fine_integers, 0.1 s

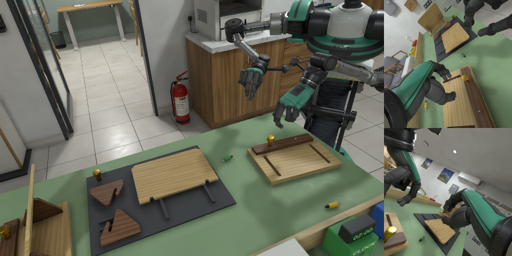R 613 -231 210, 78 7 -62, 62 5 79, 17, tips 15 31 124, 24 62 125, 7 63 125, -10 40 66, -21 39 59. L 643 -87 152, 0 -1 -100, -85 53 -1, 40, tips 15 -19 124, 24 -74 125, 6 -75 126, -10 -40 66, -22 -39 60. Base. Camera 1455 78 665, -69 -48 -55, -52 85 -8
61284,-23115,21018,16265,17584,8568,1654,1487,3088,12438,2355,6228,12521,655,6256,12543,-989,4005,6591,-2148,3917,5930,64327,-8689,15194,15205,-27430,157,4025,1523,-1913,12440,2375,-7418,12532,643,-7458,12556,-1007,-4034,6639,-2177,-3923,5993,0,0,0

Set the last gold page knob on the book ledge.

61351,-23056,20968,16265,17592,8556,1644,1507,3113,12433,2353,6233,12520,675,6247,12538,-1001,4013,6568,-2107,3911,5973,64396,-8616,15146,15202,-27421,161,4028,1543,-1909,12475,2372,-7470,12614,642,-7477,12561,-1008,-4034,6648,-2155,-3926,6002,-2648,-3139,16
